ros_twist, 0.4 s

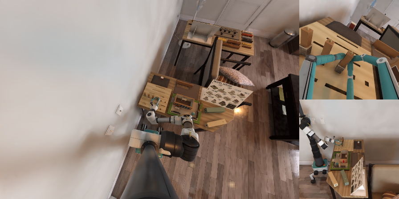R 502 3 67, 92 -13 -38, -14 -99 0, 11, tips 0 -17 198, 5 7 196, -6 7 196. Base. Camera 30 6 1213, 35 7 -93, 20 -98 0

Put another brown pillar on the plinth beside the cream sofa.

twist: {linear: {x: 0.000, y: 0.000, z: 0.076}, angular: {x: 0.00, y: 0.00, z: 0.00}}
gripper: {position: 0.000}
thumb: {thumb_x: 0.000, thumb_y: -0.003, thumb_z: 0.002}
index: {index_x: 0.006, index_y: -0.006, index_z: 0.001}
middle: {middle_x: -0.005, middle_y: -0.007, middle_z: 0.000}
cmd_vel: {linear: {x: 0.000, y: 0.000}, angular: {z: 0.000}}
